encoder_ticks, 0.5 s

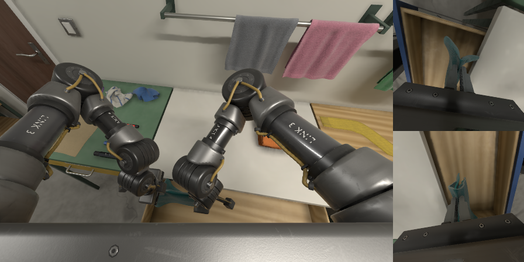R joints 83 -17 -123 127 -74 -30 151, 261 -17 928, 13 3 -99, -98 13 -12, 6. L joints 84 11 -131 139 -58 -44 110, 284 139 927, 10 -14 -98, 98 -13 12, 8. Torso joints 872. Base. Head 0 54. Camera 124 2 1558, 58 0 -81, 0 -100 0
2989,1857,647,3494,1208,1708,3767,6,3003,2175,558,3628,1383,1548,3298,8,872,0,0,2048,2048,2667

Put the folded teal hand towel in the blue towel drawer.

2930,1838,597,3437,1210,1660,3774,4,2905,2223,588,3574,1356,1490,3195,5,871,0,0,2048,2048,2667
